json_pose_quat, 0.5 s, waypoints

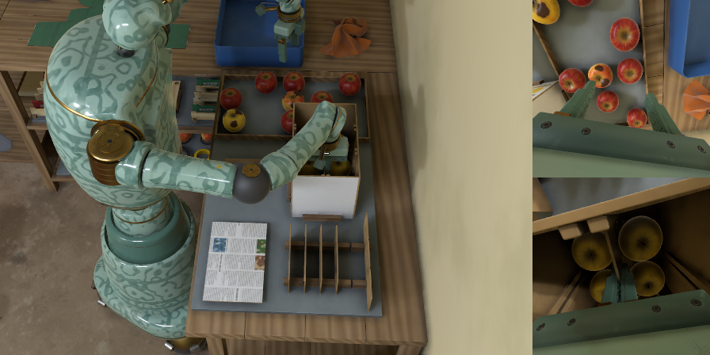R 559 -54 120, 0 1 -100, -100 0 0, 2. L 452 346 204, 1 -1 -100, 39 92 -1, 76. Base. Camera 483 -1121 1454, -5 61 -79, 100 5 -2
{"right": {"position": [0.559, -0.054, 0.120], "rotation": [0.002, -0.709, 0.705, 0.004], "gripper": 0.002}, "left": {"position": [0.452, 0.346, 0.204], "rotation": [0.004, 0.202, 0.979, -0.004], "gripper": 0.076}, "base": [0.000, 0.000, 0.000]}

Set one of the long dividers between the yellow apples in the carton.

{"right": {"position": [0.559, -0.054, 0.119], "rotation": [0.003, -0.708, 0.706, 0.002], "gripper": 0.000}, "left": {"position": [0.452, 0.346, 0.205]}}
